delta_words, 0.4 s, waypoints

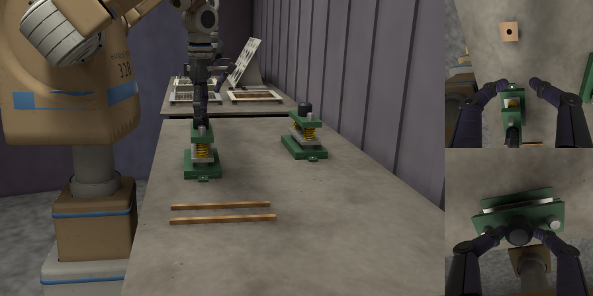R -53 230 996, -1 100 0, -13 0 -99, 33, tips 0 -25 146, 0 24 146. L -41 188 1201, 0 100 0, 100 0 7, 30, tips 0 23 146, 0 -23 146. Base. Camera 360, 0 30 95, 100 0 0

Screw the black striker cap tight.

R down 1 cw 11 close 14t500513496i500479493 L open 1i500499500 B500500500
